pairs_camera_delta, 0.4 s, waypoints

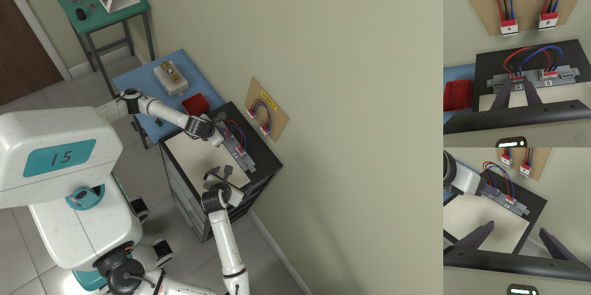R 43 118 1080, 25 -14 96, 86 49 -16, 128. L 15 -55 1231, 41 7 91, 57 76 -31, 33. Base. Camera 1128, 8 -42 -90

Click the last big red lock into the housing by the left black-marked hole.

R: position x=+2 y=-1 z=+2 rotation rx=-0.1 ry=-0.1 rz=+0.1 | L: position x=-2 y=+2 z=+6 rotation rx=-0.4 ry=-1.1 rz=+0.4 grip=-9 | base forward=+0 left=+0 turn_left=+0.0
